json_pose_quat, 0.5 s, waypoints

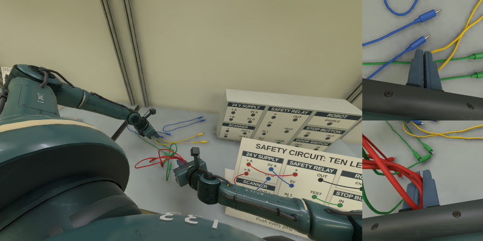R 344 243 93, 36 76 -54, 90 -44 -1, 4. L 424 473 42, 46 -15 -87, -31 -95 -1, 1. Base. Head 37 40. Camera 97 52 586, 61 46 -64, 61 -80 0
{"right": {"position": [0.344, 0.243, 0.093], "rotation": [0.257, -0.747, -0.464, -0.402], "gripper": 0.004}, "left": {"position": [0.424, 0.473, 0.042], "rotation": [0.037, 0.956, -0.154, 0.248], "gripper": 0.001}, "base": [0.000, 0.000, 0.000], "head": [0.650, 0.699]}

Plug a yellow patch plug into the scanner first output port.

{"right": {"gripper": 0.000}, "left": {"position": [0.417, 0.485, 0.027], "rotation": [0.038, 0.955, -0.161, 0.247], "gripper": 0.000}, "head": [0.649, 0.699]}
